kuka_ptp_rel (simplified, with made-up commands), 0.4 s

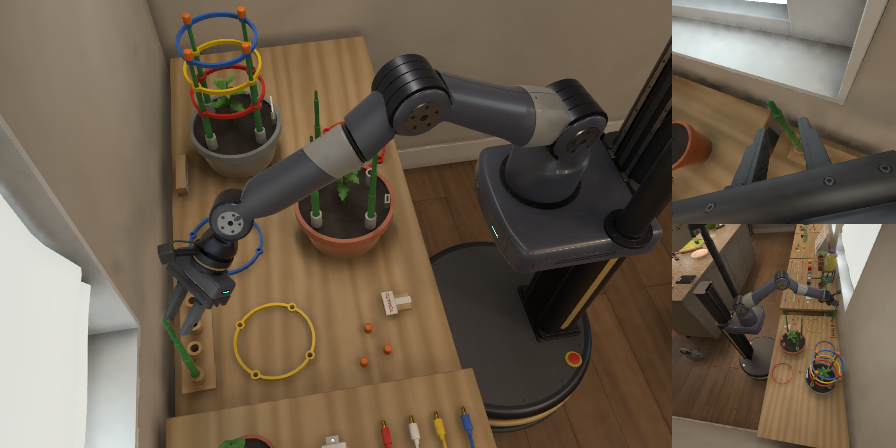R joints -10 67 46 36 31 128, 800 200 263, 56 41 -72, 59 -81 1, 32. Torso joints 582. Base. Camera 598 684 1213, -9 -55 -83, -98 17 -1

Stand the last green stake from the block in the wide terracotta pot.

PTP_REL {A1 -1.03, A2 5.68, A3 -8.75, A4 -3.67, A5 1.98, A6 4.76}
